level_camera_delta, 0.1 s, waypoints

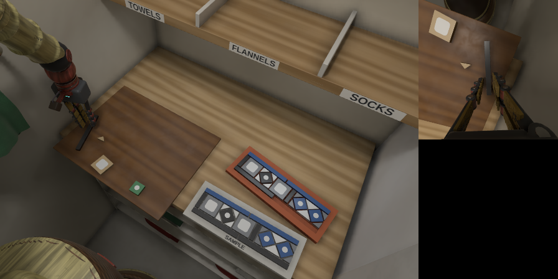R -394 796 606, 0 100 0, -98 0 20, 23. Base. Camera 845, 3 83 56, 100 -3 0

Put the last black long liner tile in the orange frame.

R500509500500500500500 B500500500
